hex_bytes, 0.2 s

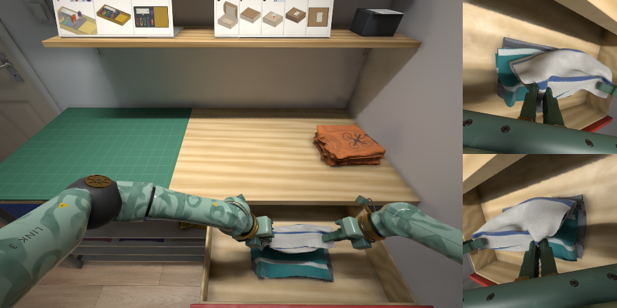R 304 615 269, -50 85 14, 86 50 5, 6. L 109 618 271, 51 85 11, 86 -50 -10, 11. Base. Head 0 43. Camera 1370, 0 68 73, 100 0 0

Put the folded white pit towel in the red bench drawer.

7BF87D8B584A7F1804F2D7C17888B57C07DA7F9ECD800800800800800
